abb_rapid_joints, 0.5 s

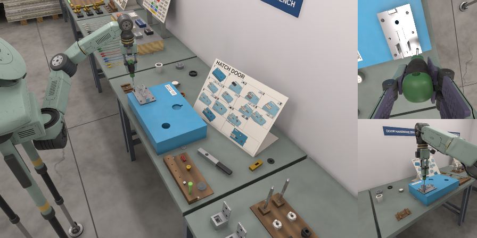R joints -70 113 72 70 73 114 98, 696 289 263, 0 0 -100, -96 27 0, 31. Torso joints 608. Base. Camera 349 -979 1042, 33 67 -67, 89 -45 0
MoveAbsJ [-70.1,112.6,71.8,70.3,73.1,113.6,98.1], vmax, fine, tool0;
g_MoveTo 30.6;
Set_torso [607.9];
Set_base [0.0,0.0,0.0];

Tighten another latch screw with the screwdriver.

MoveAbsJ [-69.7,113.4,71.9,69.1,72.8,114.2,139.9], vmax, fine, tool0;
g_MoveTo 1.1;
